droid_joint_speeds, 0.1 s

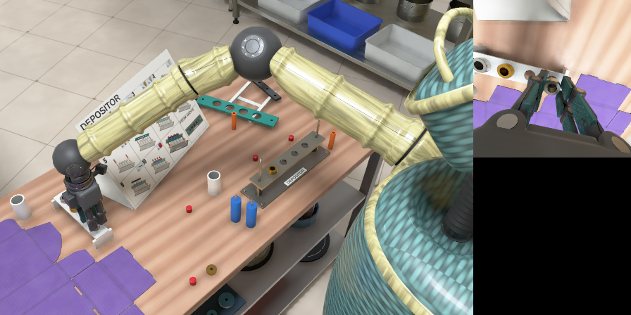R joints 106 -5 53 71 -60 -62 -25, 800 222 87, 1 -1 -100, -100 4 -1, 26. Torso joints 660. Base. Camera 20 527 1106, 46 -52 -72, -73 -68 2

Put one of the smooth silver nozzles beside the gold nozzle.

[0.27, 0.31, -0.05, 0.54, 0.01, 0.12, 0.09, 1.00, -0.001, 0.000, 0.000, 0.00]
